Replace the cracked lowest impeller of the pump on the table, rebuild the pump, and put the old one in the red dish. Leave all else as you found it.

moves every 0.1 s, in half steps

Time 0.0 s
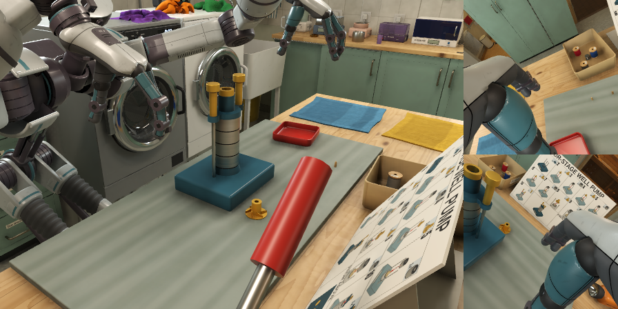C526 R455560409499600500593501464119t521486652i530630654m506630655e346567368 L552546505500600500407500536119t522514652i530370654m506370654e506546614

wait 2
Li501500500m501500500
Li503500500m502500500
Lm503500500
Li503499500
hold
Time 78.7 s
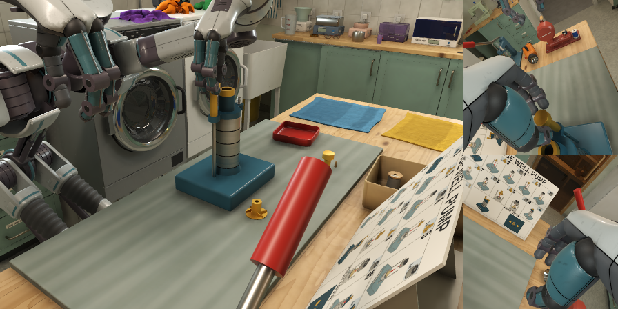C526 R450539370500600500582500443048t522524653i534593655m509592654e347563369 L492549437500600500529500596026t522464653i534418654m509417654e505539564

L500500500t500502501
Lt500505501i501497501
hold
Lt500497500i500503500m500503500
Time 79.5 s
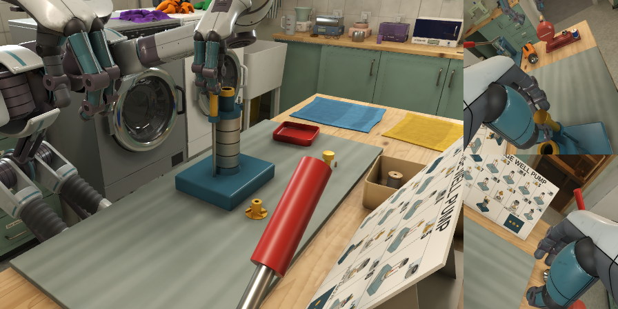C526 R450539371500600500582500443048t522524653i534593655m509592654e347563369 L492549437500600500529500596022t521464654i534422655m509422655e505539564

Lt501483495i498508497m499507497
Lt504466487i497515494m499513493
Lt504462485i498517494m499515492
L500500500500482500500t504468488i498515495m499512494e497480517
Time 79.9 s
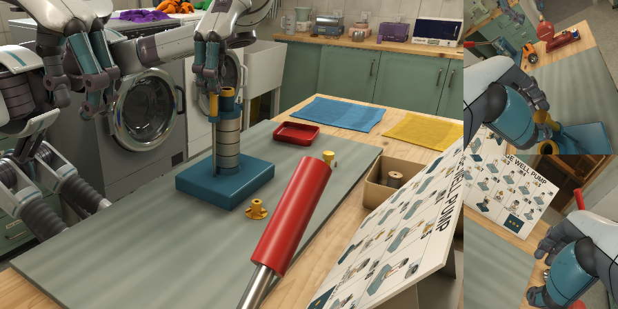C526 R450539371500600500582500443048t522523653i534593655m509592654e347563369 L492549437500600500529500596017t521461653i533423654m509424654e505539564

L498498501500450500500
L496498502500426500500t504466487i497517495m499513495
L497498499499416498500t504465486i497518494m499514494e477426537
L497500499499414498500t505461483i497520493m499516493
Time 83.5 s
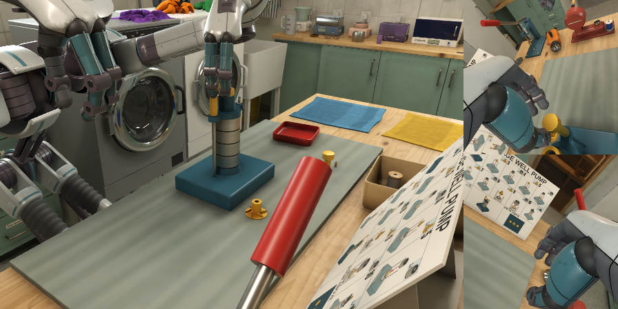C526 R451539370500600500582500443048t522523653i534593655m509592654e347563369 L494549433500600500504500600033t513471653i533418655m509418654e504536564

L433498535500516500500t510495500
L477498546500514500500t510489500
L540500534500514500500t503497500
L581504513501514502500t500499500
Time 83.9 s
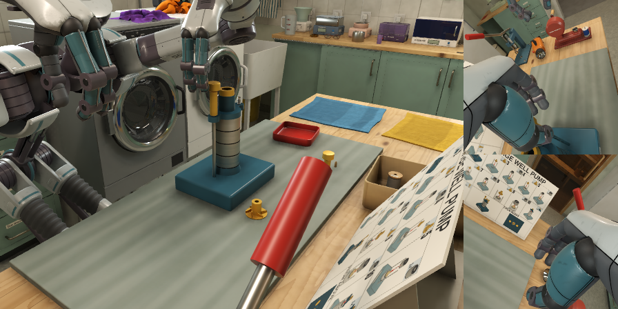C526 R449538370500600500582500443048t522523653i534593655m509592654e347563369 L487548440501600500516500599029t523465653i533418655m509415655e506538568

L590504480501514502500e500518471
L566504463501514502500t499501500m499508498
L508502479500514500500t499501500
L455498503500514500500m500501500
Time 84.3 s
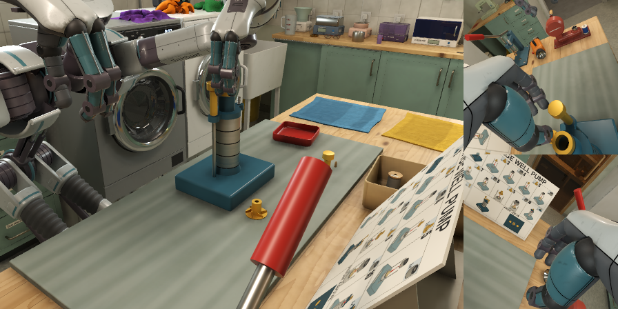C526 R451539370500600500582500443048t522523653i534593655m509592654e347563369 L499549435499600500526500597028t522466653i533418655m509418654e505541562

L449496514
L476498509
hold
hold
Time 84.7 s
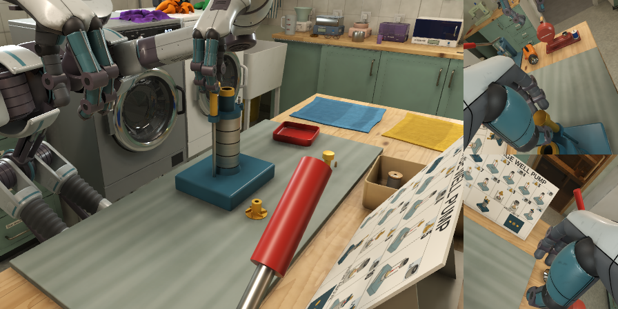C526 R450538371500600500582500443048t522523653i534593655m509592654e347563369 L492548437500600500529500596028t522466653i533418655m509418654e506542563

hold
hold
hold
L498498501
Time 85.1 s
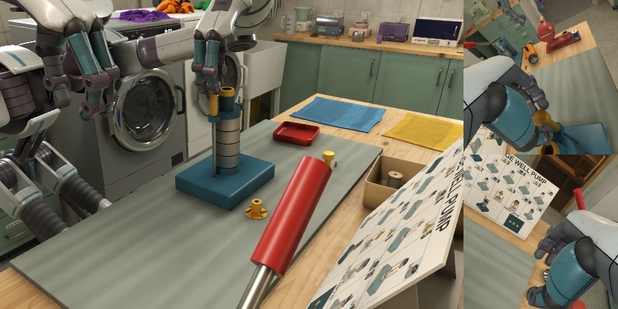C526 R450538371500600500582500443048t522523653i534593655m509592654e347563369 L492549437500600500529500596028t522466653i533418655m509418654e506542563

hold
hold
hold
hold
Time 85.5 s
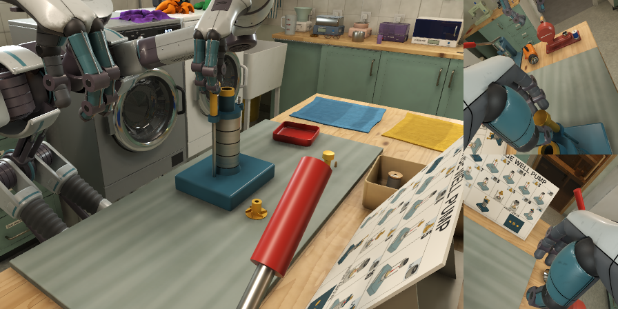C526 R450539370500600500582500443048t522523653i534593655m509592654e347563369 L492549437500600500529500596028t522466653i533418655m509418654e506542563

L533500489e497496488
L556500479e494498478
L526502470e493498475
L467502476e493492481
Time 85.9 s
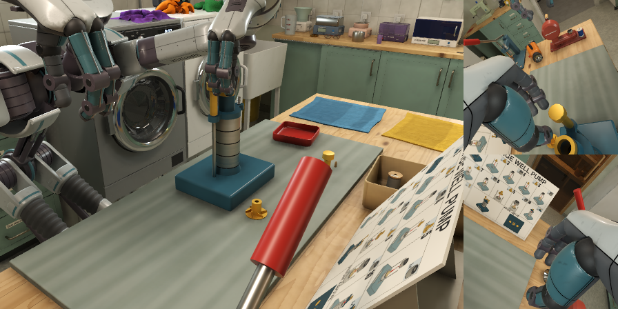C526 R451539370500600500582500443048t522523653i534593655m509592654e347563369 L498549433499600500529500596028t522466653i533418655m509418654e505541559

L423500500e499490507
L417496530
L442496551t509494500
L484498551t510489499
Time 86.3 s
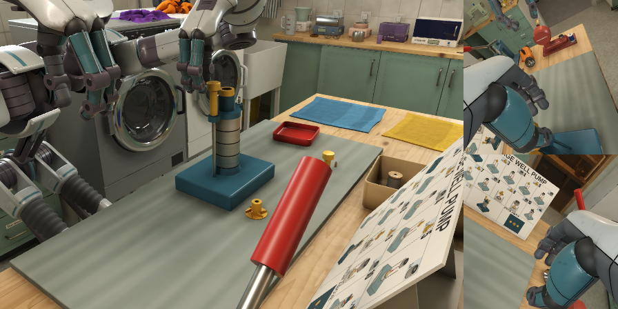C526 R450538371500600500582500443048t522523653i534593655m509592654e347563369 L485548439501600500529500596029t521467653i533418655m509418654e505540563

L544500528500500500500t502497500
L581502500e502508499
L587504469e494498468
L563506455m499510498
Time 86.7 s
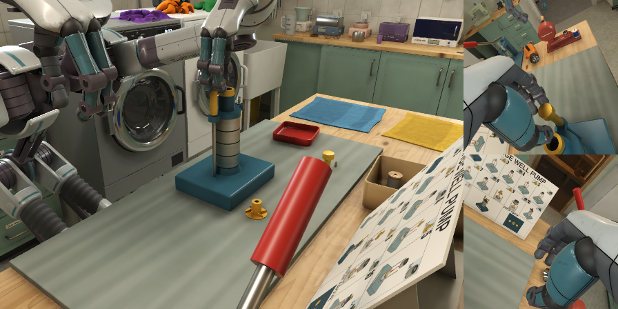C526 R450539370500600500582500443048t522523653i534593655m509592654e347563368 L497548437500600500530500595030t522466653i534414655m509417655e506542564

L511504457t499500500
L457500469m500501500
L420496499m500499500
L416498528e504488533
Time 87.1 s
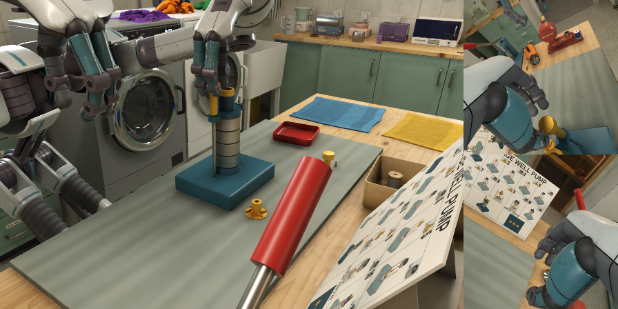C526 R451539370500600500582500443048t522523653i534593655m509592654e347563369 L491548434501600500529499596036t512474654i533418655m509419654e505541559

L443500548t509494500
L487498548t509490499
L546500527t502497499
L581502500t500500499
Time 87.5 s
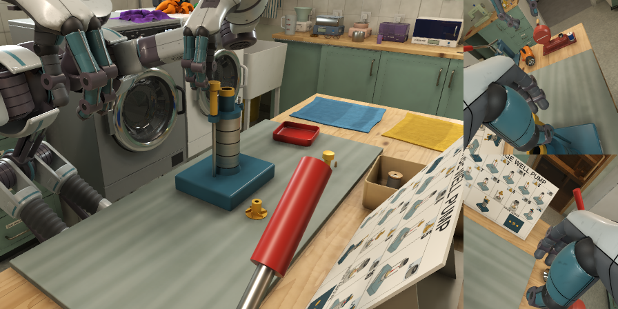C526 R449538371500600500582500443048t522523653i534593655m509592654e347563369 L489548440501600499530500595031t523465653i533418655m510410656e506541567

L585504470t499501500e495502469
L562504458m499510498
L508502479m500503499
L455500508t499500500
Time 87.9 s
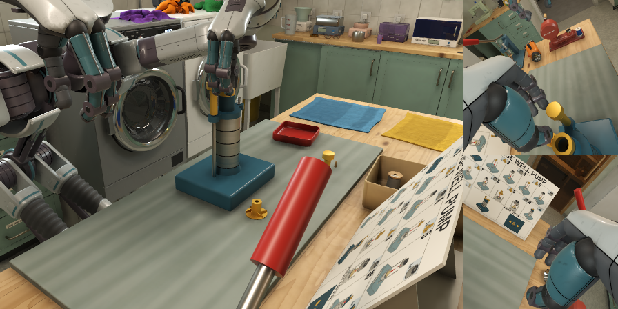C526 R451539370500600500582500443048t522523653i534593655m509592654e347562369 L497549435500600500529500596028t522466653i533418655m509419654e505541560

L451498518m500499500
hold
L498500501
L503502497
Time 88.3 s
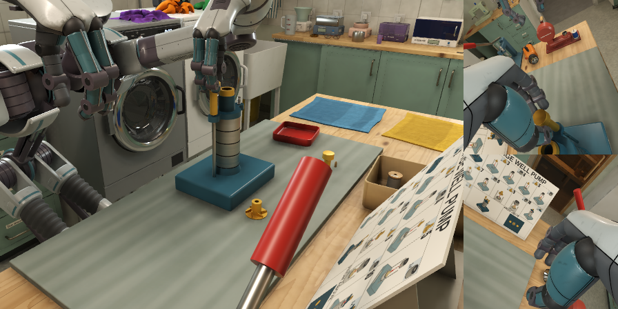C526 R450538371500600500582500443048t522523653i534593655m509592654e347562369 L492548437501600500529500596028t521466653i533418655m509418654e506541563

hold
hold
L465498510e500492509
L442500518e501490522
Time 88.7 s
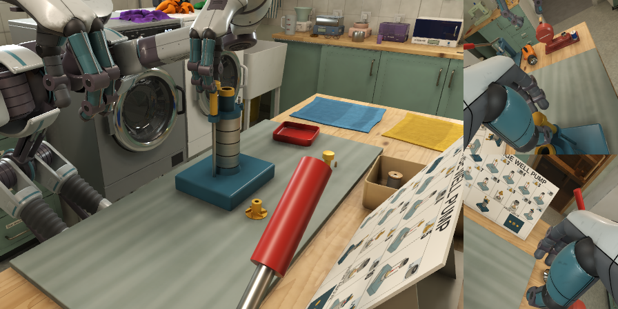C526 R450539370500600500582500443048t522523653i534593655m509592654e347563369 L488548438500600500529500596028t521466653i533418655m509418654e506541563

L472500526
L532498523
L575500501
L589504474
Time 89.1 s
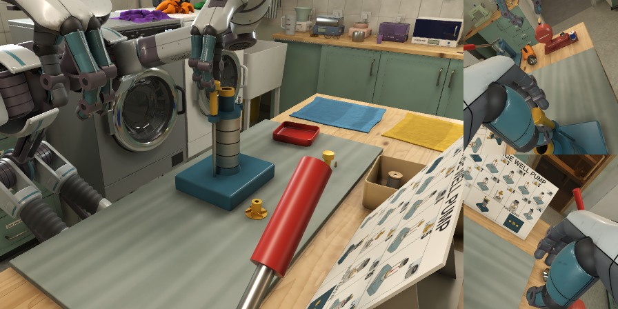C526 R449538371500600500582500443048t522523653i534593655m509592654e347562369 L493547440500600500530500595033t521466653i534415655m510411656e506541566

L566506456m499511497e491500456
L527506452e487488458
L467500467i500504499m500501500
L427496490i500501499
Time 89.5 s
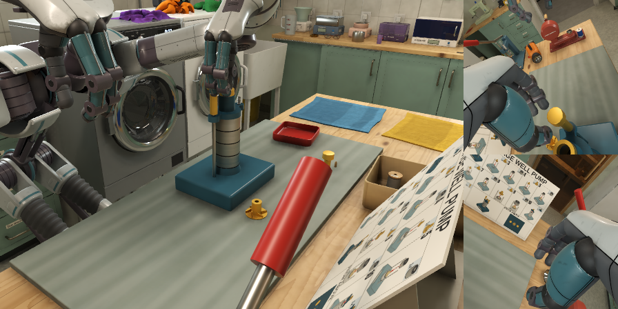C526 R451539370500600500582500443048t522523653i534593655m509592654e347563369 L495548432500600500529500596028t520467653i534418654m509419654e504541558

L415498521i501500500
L430498543t507496500i500499500e508496542
L472500548t512489500e510500550
L523498540t504495500
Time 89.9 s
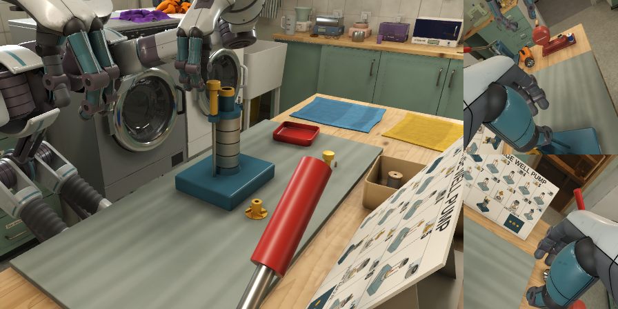C526 R450538371500600500582500443048t522523653i534593655m509592654e347563369 L485548440501600500529500596027t522466653i534418654m509418654e506540565

L568502513t500499500
L587502484m500501500
L579504461m499509498
L544504453m499507498e488494455
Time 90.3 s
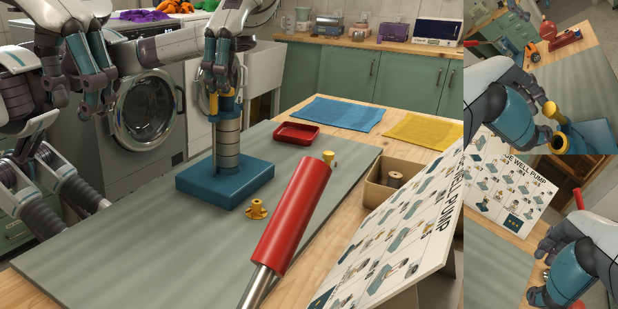C526 R450539370500600500582500443048t522523653i534593655m509592654e347563368 L499548436500600500530500595029t522466653i534415655m509418655e506542562

L489502461i499507499m500501499e489488466
L442498478t500501500i500502500e492484488
L416498508m500499500
L422498536i500499500
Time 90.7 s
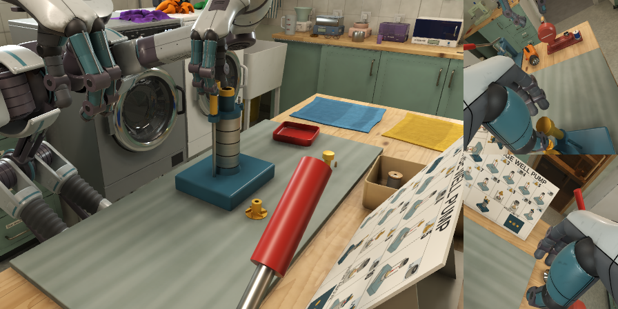C526 R451539370500600500582500443048t522523653i534593655m509592654e347563369 L489548434501600500529499596037t513475654i534419654m509418654e504540559

L452500549t511492500
L500498544t506492499
L551500520t501498499e506506522
L582502495t499500500e500504496
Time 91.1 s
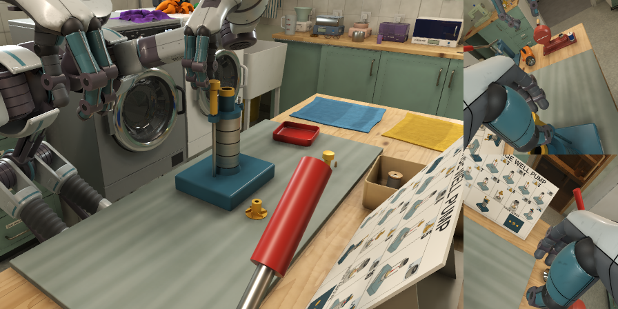C526 R450538371500600500582500443048t522523653i534593655m509592654e347563369 L490548440501600499530500595031t522466653i534418654m510410656e506541566

L583504470
L559502460m499509498
L504502480i498507499m500502500
L454500506
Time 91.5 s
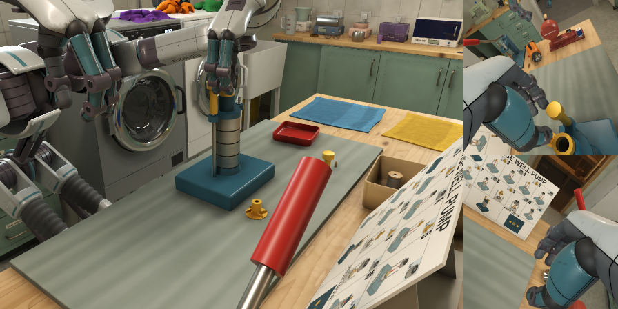C526 R451539370500600500582500443048t522523653i534593655m509592654e347563369 L497548435500600500529500596028t521466653i533418654m509418654e505541560

L450498516i500501500
L476498509
Le499494503
hold
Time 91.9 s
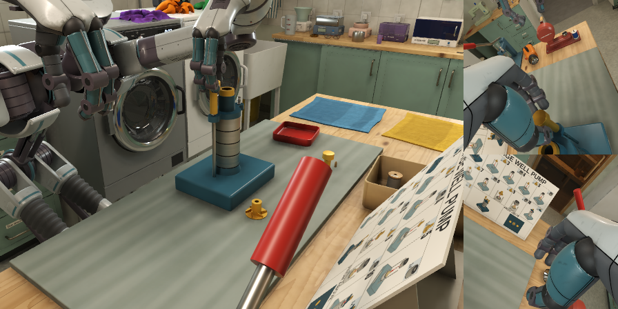C526 R450539371500600500582500443048t522523653i534593655m509592654e347563369 L492548437501600500529500596028t521466653i534418654m509418655e505541563

L502500499
hold
L481498507
L451500514
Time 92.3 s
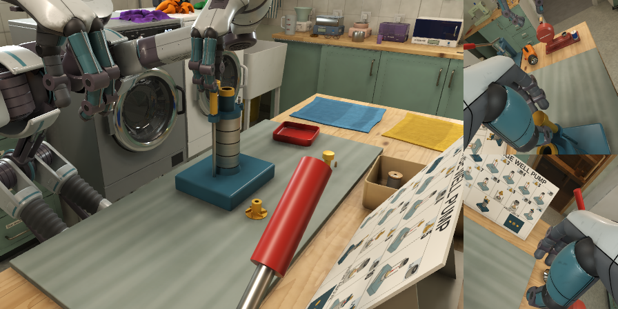C526 R450538371500600500582500443048t522523653i534593655m509592654e347563369 L490548438500600500529500596028t521466653i534418654m509418655e505541563

L455500521
L496498524
L545498512e503504512
L574502494e500504491
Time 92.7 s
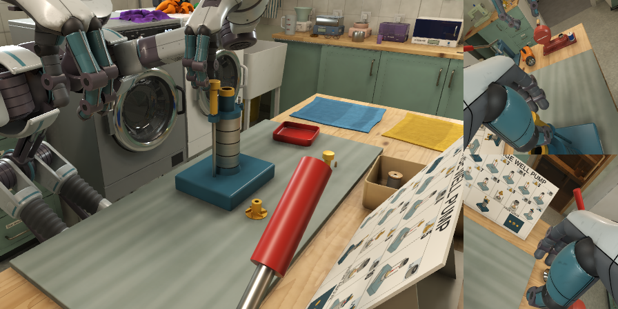C526 R450538371500600500582500443048t522523653i534593655m509592654e347563369 L490547440501600500530500595032t521466653i534418654m510410657e506541566

L580504474m499506498e495502476
L564504462m499507498e491498458
L517502470m500502499
L463498495
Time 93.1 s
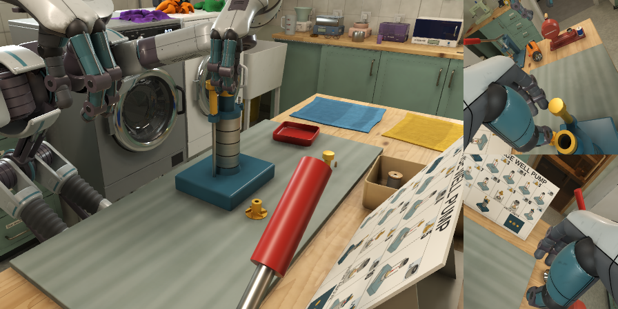C526 R451539370500600500582500443048t522523653i534593655m509592654e347563369 L499548435500600500529500596028t521466653i534418654m509419654e505541560

L443498515m500499500
L463498515
hold
hold
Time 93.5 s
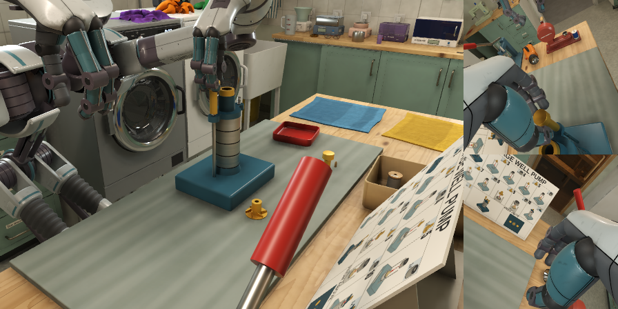C526 R450538371500600500582500443048t522523653i534593655m509592654e347563369 L492548437501600500529500596028t521466653i534418654m509418654e505541563

L501502497
hold
hold
hold
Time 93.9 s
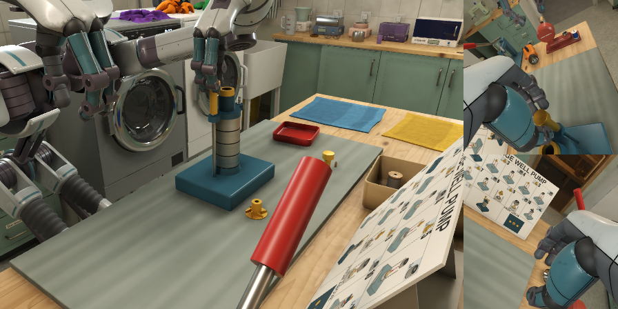C526 R450538371500600500582500443048t522523653i534593655m509592654e347563369 L492548437500600500529500596028t521466653i534418654m509418654e505541563

L500500500
L500500500
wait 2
Lt500498500i500501500m500501500
Lt500495500i500504500m500504500
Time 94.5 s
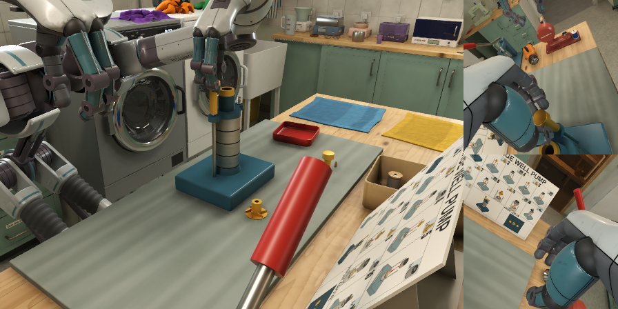C526 R450538371500600500582500443048t522523653i534593655m509592654e347563369 L492548437500600500529500596028t521466653i534418654m509418654e505541563

Li500504500
Lt500495500i500504500m500504500
Lt501500500i500499500m500499500
Lt501491498i499504499m500504499
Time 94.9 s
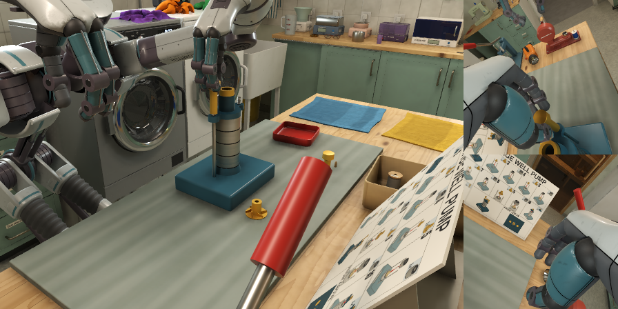C526 R450539370500600500582500443048t522523653i534593655m509592654e347563369 L492548437500600500529500596022t521463654i534421655m509421655e505541563

Lt502481494i499508497m499508496
Lt502475491i498513496m499512495
L500500500500494500500
L500500500500462500500i498513496m500511496e496466528
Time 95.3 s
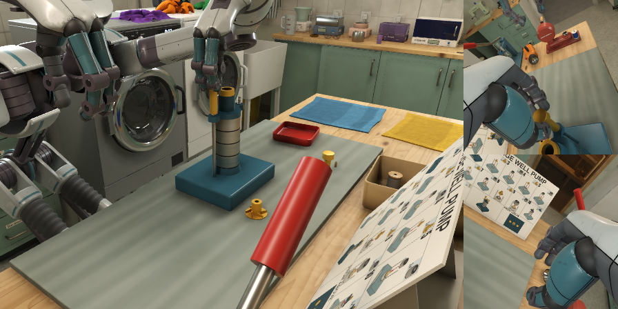C526 R450539370500600500582500443048t522523653i534593655m509592654e347563369 L492548437500600500528500596017t521459652i534422654m509422654e505541563

L498500501500426500500
L496500502500406500500
L496500502499402498500
L500500500499398498500
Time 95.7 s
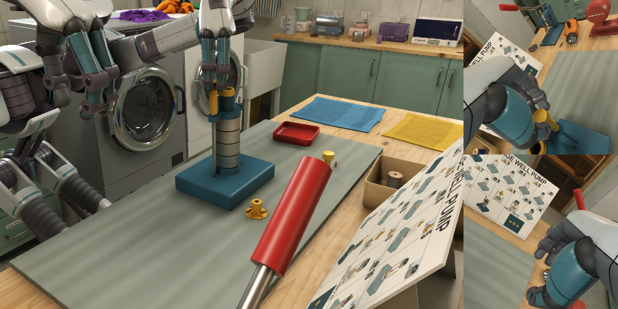C526 R450538371500600500582500443048t522523653i534593655m509592654e347563369 L492548437500600501472499596017t521460652i534422654m509422654e502528570

L499500498499396498500e475458465
L497498499499400498500e478476442
L499498498501432497500
L500492500
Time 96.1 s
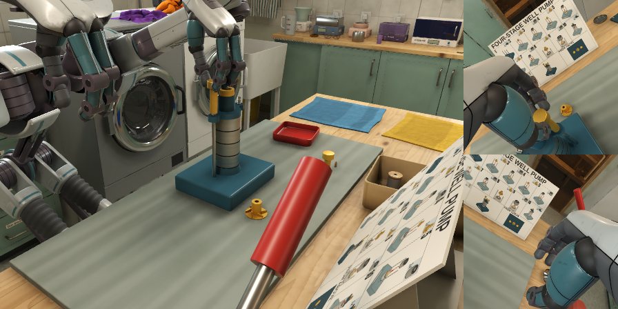C526 R450539370500600500582500443048t522523653i534593655m509592654e347563369 L492547437500600499421500561017t521460652i534422654m509422654e498521563

L500492500502494499500
hold
hold
L500500500
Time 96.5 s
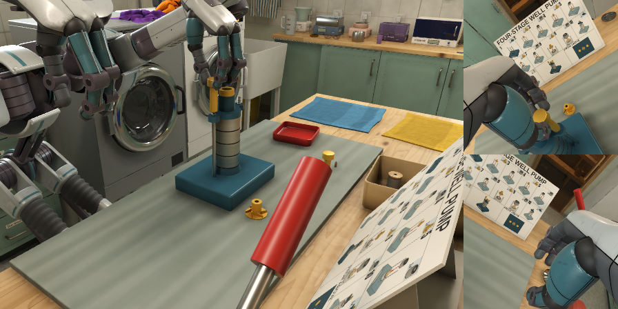C526 R450538371500600500582500443048t522523653i534593655m509592654e347563369 L492547437500600500419500558017t521460652i534422654m509422654e497520562

hold
hold
hold
L502500499
hold
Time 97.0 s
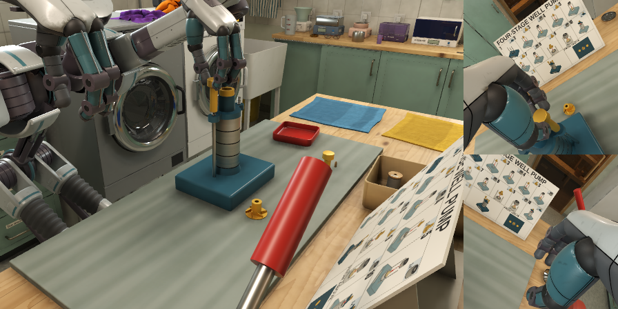C526 R450539371500600500582500443048t522523653i534593655m509592654e347563369 L492547437500600500419500559017t521460652i534422654m509422654e497520562

L502500499
hold
hold
L500472500
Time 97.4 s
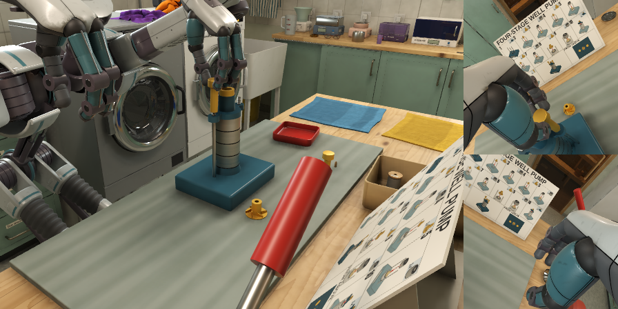C526 R450539370500600500582500443048t522523653i534593655m509592654e347563369 L492547437500600500419500559017t521460652i534422654m509422654e497520562

L503446501
L509426505
L523430511
L546448518499498498500e495484518
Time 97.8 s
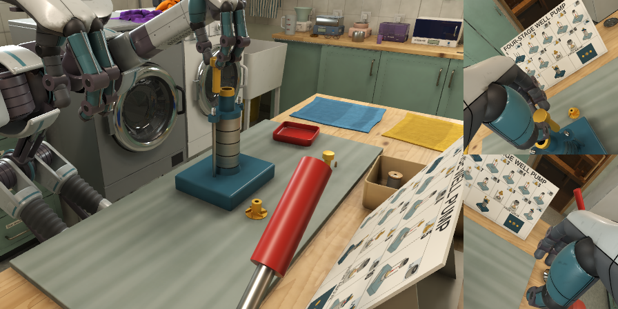C526 R450539370500600500582500443048t522523653i534593655m509592654e347563369 L494535438500600500419500559017t521460652i534422654m509422654e495516561

L568472528e504496529
L587496537499496498500e515512537
L599508543e521522541
L603520543500496500500e522528543
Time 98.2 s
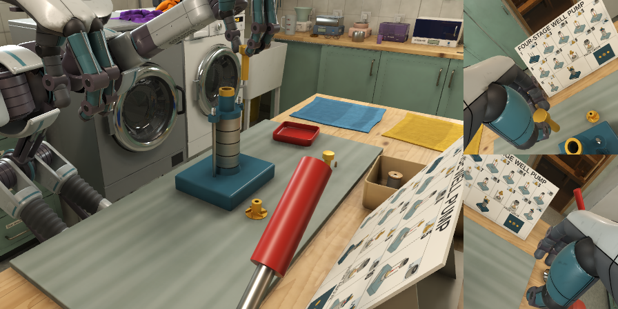C526 R450539370500600500582500443048t522523653i534593655m509592654e347563369 L510532444501600500418501557017t521460652i534422654m509422654e497517568

L602526544500496500500t504478493m499512495e522532543
L599540543499496498500e524538542
L596548542499496498500e523540545
L593558539499496498500e523544540
